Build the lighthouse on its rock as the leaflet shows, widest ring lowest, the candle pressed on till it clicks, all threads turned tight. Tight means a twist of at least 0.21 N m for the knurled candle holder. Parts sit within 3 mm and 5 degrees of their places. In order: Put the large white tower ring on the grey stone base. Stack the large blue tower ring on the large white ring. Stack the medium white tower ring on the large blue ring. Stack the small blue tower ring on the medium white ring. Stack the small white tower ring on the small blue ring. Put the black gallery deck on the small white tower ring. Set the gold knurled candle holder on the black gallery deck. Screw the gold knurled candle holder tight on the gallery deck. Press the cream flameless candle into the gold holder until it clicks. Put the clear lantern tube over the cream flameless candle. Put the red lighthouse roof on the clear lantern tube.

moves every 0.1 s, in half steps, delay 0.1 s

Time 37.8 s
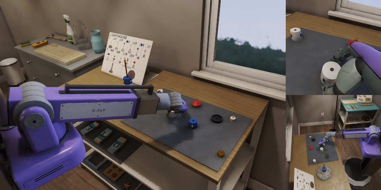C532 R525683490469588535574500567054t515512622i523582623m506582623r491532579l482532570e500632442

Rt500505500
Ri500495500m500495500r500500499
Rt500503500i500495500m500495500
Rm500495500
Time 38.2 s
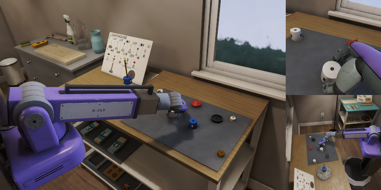C532 R525683490469588535574500567044t515517622i523575623m506576623r492532578l482532570e500632442

Rt500497500i500495500m501500500
R498500499t500502499i500499500m500499499
Rt501508499i500498500m500497499r500499497l500500498
Rt501515497i500497499m499493498r500499496l501499496
Ri499495499r500499496l502499496
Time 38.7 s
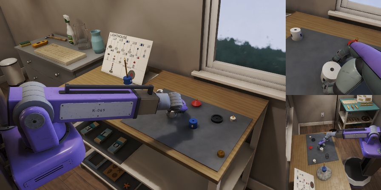C532 R525683490469588535574500567042t515517622i524573623m506575623r492531577l482532569e500632442

Rt501514497i499493499m500491498r500499496l502500496
Rr500499496l502500496
Rr500499496l501499496
Rr500499496l501499496
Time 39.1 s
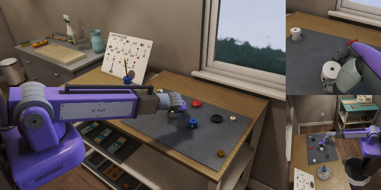C532 R525683490469588535574500567040t515518622i524572623m506574623r492530573l484531564e500632442

R498496499t500514497r500499496l500499496
R494480503
R486462513r500499496l500500498
R473442526
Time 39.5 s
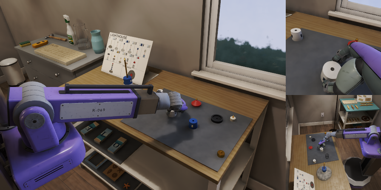C532 R524681491469588535574500567040t515518622i524572623m506574623r492529569l484530559e500631442

R461428540r500500496l500501499
R450422553
R447422558
R446424560r500500497l501500500
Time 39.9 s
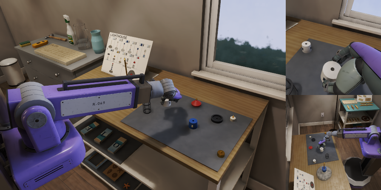C532 R517668499469589534574500567040t515518622i524572623m506574623r492529566l483531557e492619448

R445426562
R443426563
R443426563
R441426562
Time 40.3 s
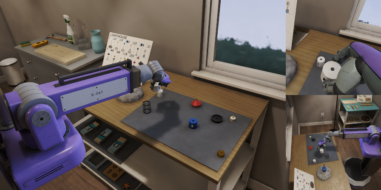C532 R503650514469589534574500567040t515518622i524572623m506574623r492529565l484531556e480603461

R439428561
R438428558
R436428557
R436430554
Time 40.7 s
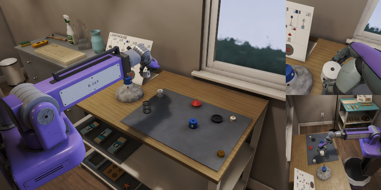C532 R492637526469589534574500567040t515518622i524572623m506574623r492529565l484531556e472594469

R438434549
R446442544
R453452534
R465468524
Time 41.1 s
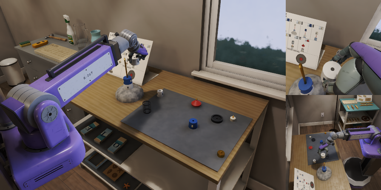C532 R479623537469589534574500567040t515518622i524572623m506574623r492529565l484531556e461583478

R476478517
R489488508
R497494501
hold
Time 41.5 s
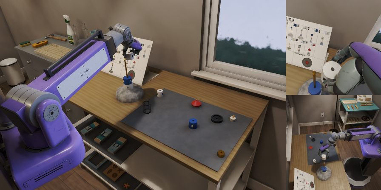C532 R473618541469589534574500567040t515518622i524572623m506574623r492529565l484531556e457579482

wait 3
R502498496
hold
hold
R500498496
hold
hold
R496498503
